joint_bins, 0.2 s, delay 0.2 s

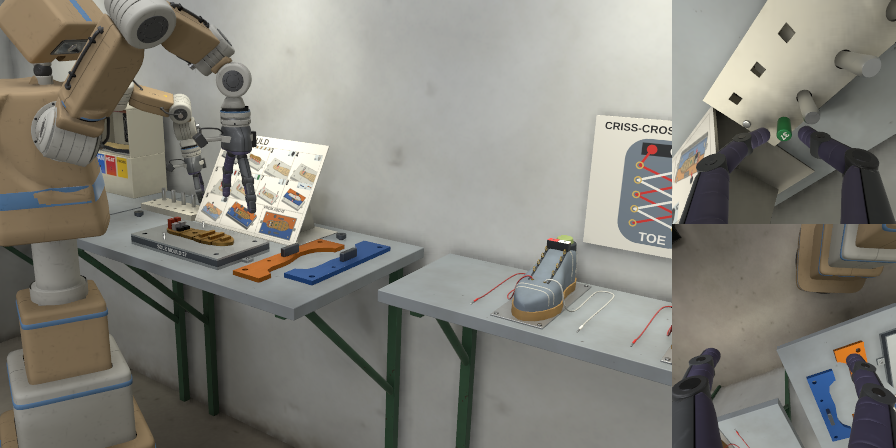R joints -19 145 28 120 -56 39 66, 327 -344 255, 0 0 -100, 0 100 0, 126, tips 0 -74 146, 0 74 147. L joints 99 44 -126 57 -56 21 -3, 502 478 48, 16 -6 -98, 37 93 0, 28, tips 0 23 146, 0 -22 147. Torso joints 528. Base. Camera -139 -1639 593, 45 85 -28, 88 -47 0

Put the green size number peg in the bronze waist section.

128 128 128 128 128 128 128 255 128 128 128 128 128 128 128 128 128 128 128 128 128 39 128 125 128 128 132 128 128 128 128 128
